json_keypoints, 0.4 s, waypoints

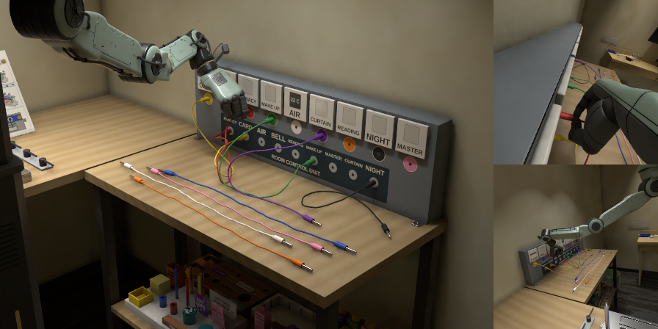R 751 222 941, 30 -3 -95, -15 -99 -2, 0, tips 21 45 129, 25 63 131, 8 54 76, -14 52 67. Camera -502 -1263 1620, 60 70 -39, 76 -66 0
{"arm": {"points": [715.0, 225.3, 1055.2, 752.8, 231.4, 941.0, 749.8, 211.7, 940.7], "thumb": [21.0, 45.1, 128.6], "index": [25.1, 63.3, 130.9], "middle": [8.1, 54.2, 76.2], "ring": [-13.8, 51.8, 67.2]}}

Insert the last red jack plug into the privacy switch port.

{"arm": {"points": [728.0, 225.6, 1055.7, 768.9, 232.7, 942.7, 765.7, 212.6, 942.1], "thumb": [24.5, 61.6, 119.6], "index": [28.6, 47.2, 121.0], "middle": [8.1, 54.2, 75.2]}}
